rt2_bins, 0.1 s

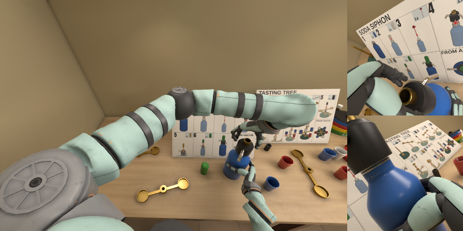R 497 16 96, 44 87 -24, 89 -45 1, 75, tips 14 -4 104, 20 84 103, 5 83 106. L 497 9 233, -4 -19 -98, -21 -96 20, 61, tips 12 -5 105, 18 -80 107, 3 -77 105. Base. Head 34 38. Camera 94 48 647, 61 44 -66, 56 -83 -4

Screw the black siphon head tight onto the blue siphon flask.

0 128 128 128 128 128 128 68 128 128 128 128 128 128 128 128 128 128 128 129 128 128 169 31 128 127 129 128 128 128 128 128 128 128 128 128 128 128
